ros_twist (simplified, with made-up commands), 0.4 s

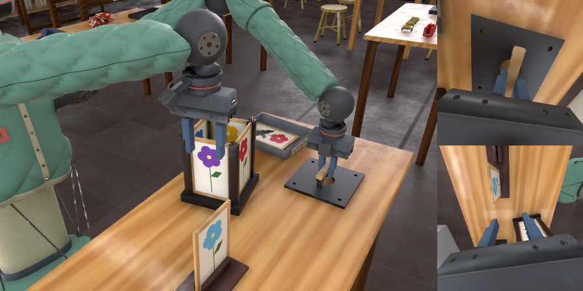R 791 173 278, 0 -1 -100, -92 -39 0, 51. L 830 580 35, 0 1 -100, 98 19 0, 16. Camera 1254 -232 657, -62 59 -52, 70 71 -2

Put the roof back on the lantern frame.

right_twist: {linear: {x: 0.000, y: 0.002, z: -0.001}, angular: {x: 0.00, y: 0.00, z: 0.00}}
right_gripper: {position: 0.051}
left_twist: {linear: {x: -0.003, y: -0.004, z: 0.067}, angular: {x: 0.00, y: 0.00, z: 0.00}}
left_gripper: {position: 0.000}
